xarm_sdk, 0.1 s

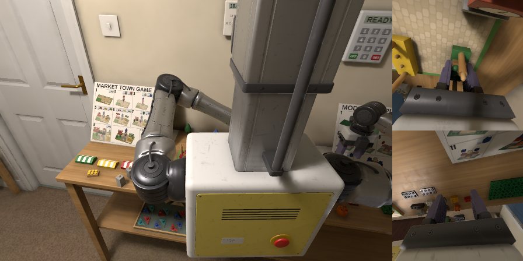R 273 -468 148, 0 0 -100, -19 -98 0, 51. L 346 -74 54, 0 0 -100, 98 -19 0, 26. Base. Camera -351 141 676, 83 -3 -56, -2 -100 1
right.set_servo_cartesian([273.3, -468.0, 148.3, 180.0, 0.0, -11.1])
right.set_gripper_position(466)
left.set_servo_cartesian([346.1, -73.5, 54.3, 180.0, -0.1, 79.2])
left.set_gripper_position(232)
base.move(0.0, 0.0, 0.0)

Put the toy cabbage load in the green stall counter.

right.set_servo_cartesian([273.1, -467.7, 148.2, 180.0, 0.0, -11.1])
left.set_gripper_position(331)
